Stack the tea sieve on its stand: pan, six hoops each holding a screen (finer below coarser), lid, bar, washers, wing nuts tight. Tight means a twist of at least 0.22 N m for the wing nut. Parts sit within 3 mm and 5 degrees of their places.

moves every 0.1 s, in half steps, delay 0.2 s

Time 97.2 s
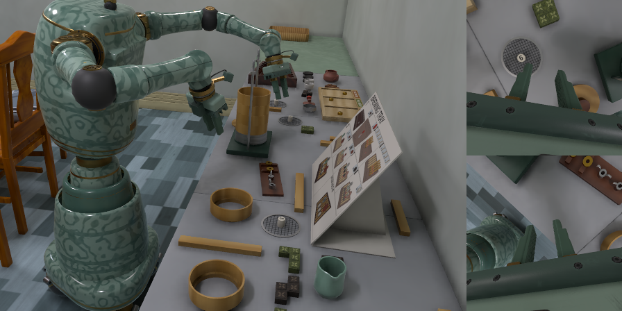C526 R492616533527592528572500431028e428566465 L555628645528592473431499427037e478563694

L521518508
hold
hold
hold
hold
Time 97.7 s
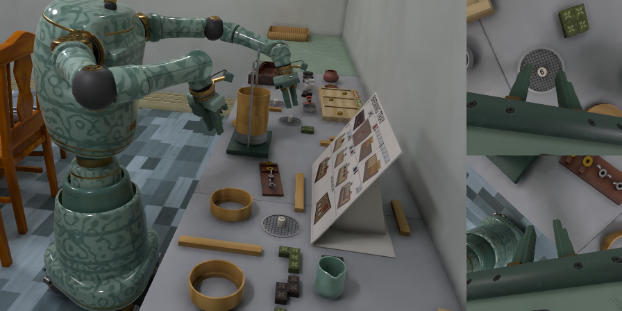C526 R492616533527592528572500431028e428566465 L564637650529592475435500424037e482569687

hold
L500514500
L500532500
L500548500
L499552498
L500542500
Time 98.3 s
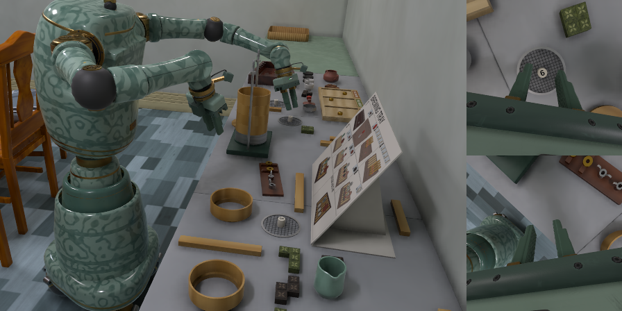C526 R492616533527592528572500431028e428566465 L564640650530592475435500424037e482571687

L500528500
L500512500
L498504501
hold
L498500501500500500464
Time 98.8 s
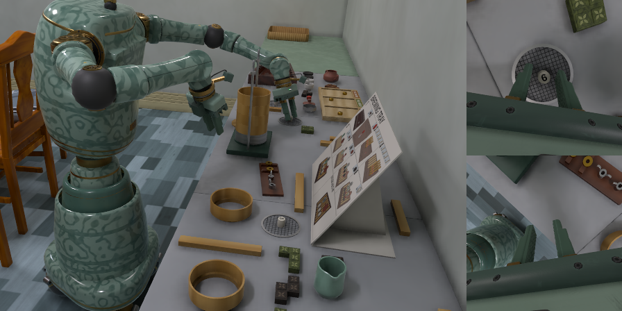C526 R492616533527592528572500431028e428566465 L565650650530592475435500424037e482577684

hold
hold
hold
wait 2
L498480501
L496460501
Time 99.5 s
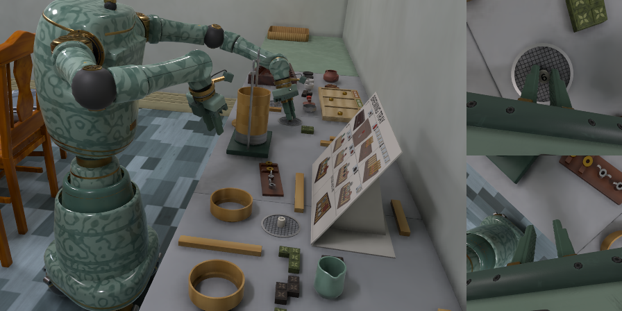C526 R492616533527592528572500431028e428566465 L565650650530592475435500424017e482577684

L487452498
L474454492
L451446486500498500500
L429436481500496500500e469444559
L413432478501494502500e465444555
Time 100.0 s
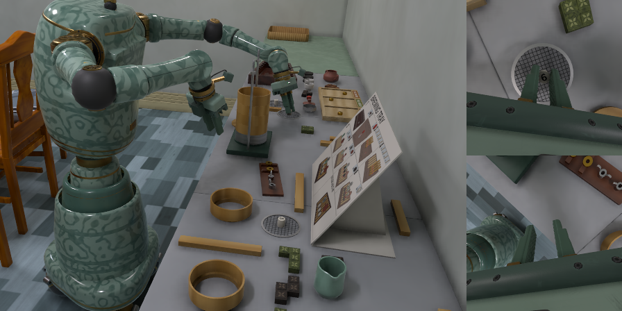C526 R492616533527592528572500431028e428566465 L562641649530592475435501424017e481571689

L410432475499494503500e462448550
L410434475499494503500
L409434473501492502500
L410434470501492502500
L413434465501490502500
